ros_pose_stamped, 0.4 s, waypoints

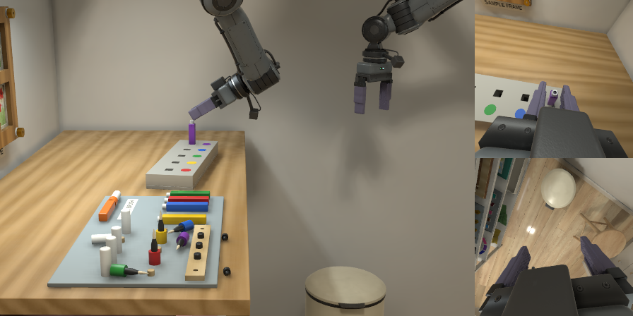R 80 -251 140, 0 0 -100, -17 -99 0, 94. L 440 65 124, 71 46 -53, 55 -84 0, 29. Base. Camera -761 1309 437, 63 -74 -25, -76 -65 0
right_pose: {position: {x: 0.0802, y: -0.2505, z: 0.1396}, orientation: {x: -0.996, y: 0.086, z: -0.001, w: 0.002}}
right_gripper: {position: 0.0940}
left_pose: {position: {x: 0.4395, y: 0.0652, z: 0.1241}, orientation: {x: -0.840, y: -0.249, z: -0.463, w: 0.137}}
left_gripper: {position: 0.0290}
base: {forward: 0.0000, left: 0.0000, turn_left: 0.000}

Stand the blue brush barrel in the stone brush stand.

right_pose: {position: {x: 0.0803, y: -0.2497, z: 0.1395}, orientation: {x: -0.996, y: 0.086, z: -0.001, w: 0.002}}
left_pose: {position: {x: 0.3536, y: 0.1737, z: 0.1363}, orientation: {x: -0.921, y: -0.294, z: -0.243, w: 0.079}}
